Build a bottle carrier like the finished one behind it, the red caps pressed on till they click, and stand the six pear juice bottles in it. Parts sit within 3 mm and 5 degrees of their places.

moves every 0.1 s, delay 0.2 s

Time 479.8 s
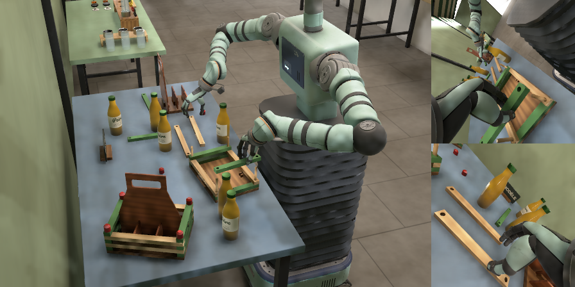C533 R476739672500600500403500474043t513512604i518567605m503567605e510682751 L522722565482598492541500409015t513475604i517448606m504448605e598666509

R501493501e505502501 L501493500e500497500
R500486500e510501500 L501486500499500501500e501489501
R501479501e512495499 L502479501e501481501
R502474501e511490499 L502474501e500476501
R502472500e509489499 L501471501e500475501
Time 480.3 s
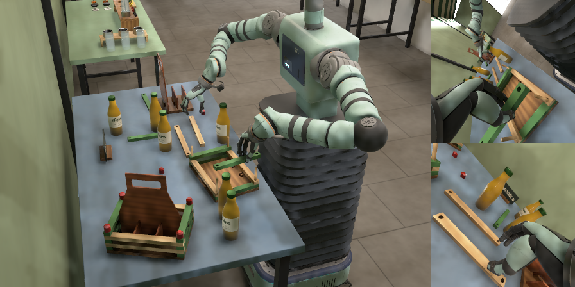C533 R475734672500600500403500474043t513512604i518567605m503567605e512682751 L522718565481598491541500409015t513475604i517448606m504448605e599664510

R500474500e508488499 L500473500e500477501
R500479500e508488499 L500479500e500481501
R500479501e508488499 L501480500e500481501
R501480501e508488498 L501480501e500481501
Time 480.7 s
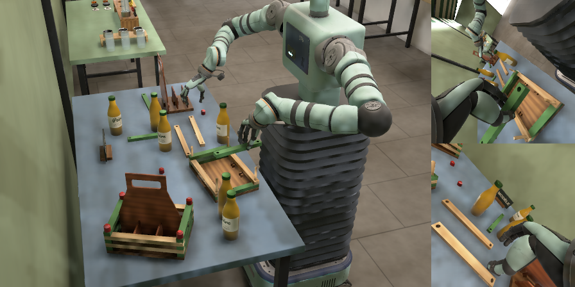C533 R476723672500600500403500474043t513512604i518567605m503567605e516677751 L522706565481598492541500409015t513475604i517448606m504448605e599652510

R501480501e508489498 L501479501e500480501
R501482500e509491497 L501481501e500482501
R501489500e510496496 L501488501e499487502
Re508502497
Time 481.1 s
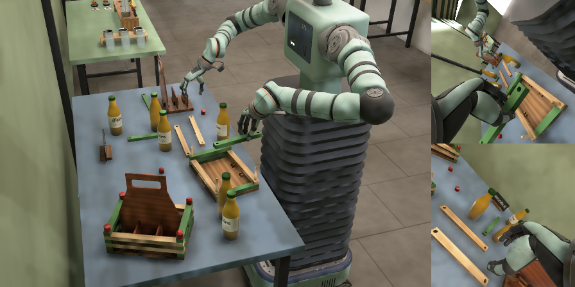C533 R476714672500600500403500474043t513512604i518567605m503567605e520671750 L522698565481598491541500409015t513475604i517448606m504448605e599644511

hold
hold
L500497500500500500500
hold
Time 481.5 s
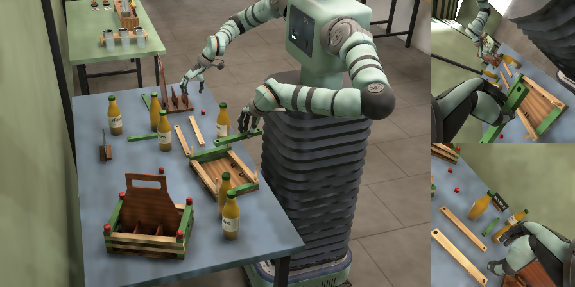C533 R476713672500600500403500474043t513512604i518567605m503567605e523671749 L522696565481598492541500409015t513475604i517448606m504448605e599640511

L502499501
L502503501
L501511501
L501523501
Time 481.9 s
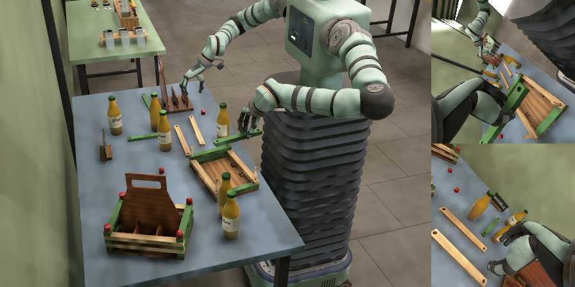C533 R476713672500600500403500474043t513512604i518567605m503567605e523671749 L522697565482598492541500409015t513475604i517448606m504448605e599640511

L501533501
L501537501
L501535501500500500500
L501531501
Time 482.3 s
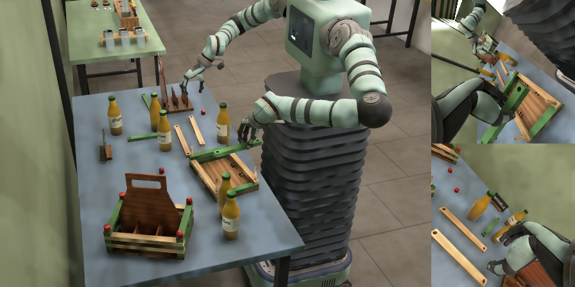C533 R476713672500600500403500474043t513512604i518567605m503567605e523671749 L522709565482598492541500409015t513475604i517448606m504448605e599647512

L501526501
L501520500
L501514500
L501507501
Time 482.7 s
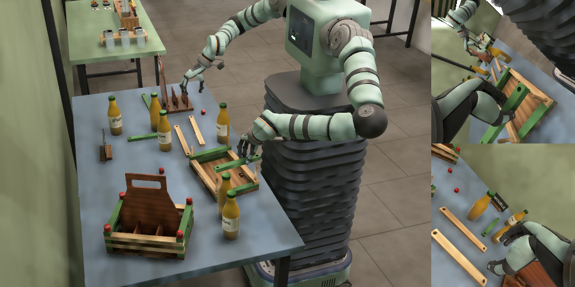C533 R476713672500600500403500474043t513512604i518567605m503567605e523671749 L522723566482598492540500409015t513475604i517448606m504448605e599657515

hold
hold
hold
hold
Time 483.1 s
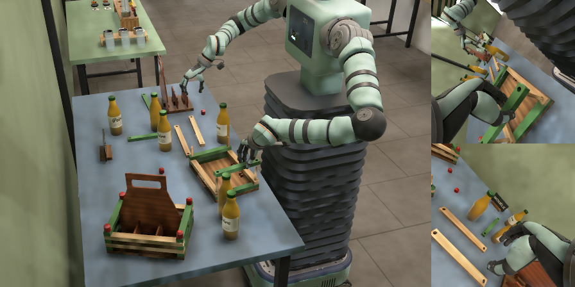C533 R476713672500600500403500474043t513512604i518567605m503567605e523671749 L522726566482598492541500409015t513475604i517448606m504448605e599660516

hold
L500500499500501500500
L499503499501502500500
L500503499501502500500
L501503500
L501505501
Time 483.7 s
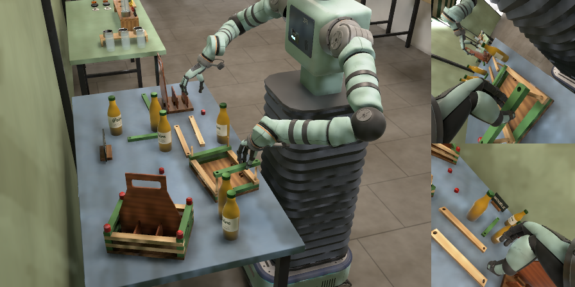C533 R476713672500600500403500474043t513512604i518567605m503567605e523671749 L522727565482598493539501408015t513475604i517448606m504448605e598660516

L501506500
L501504500
hold
hold
